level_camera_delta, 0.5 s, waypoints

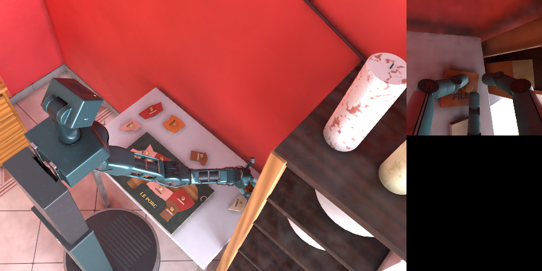R 376 1699 741, 68 71 -18, 12 -35 -93, 27, tips 0 -20 153, 20 11 153, -19 11 153. Base. Camera 1736, 7 86 51, 100 -8 0

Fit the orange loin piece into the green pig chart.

R500506499500500500474t500512496i486492495m515492494 B500500500
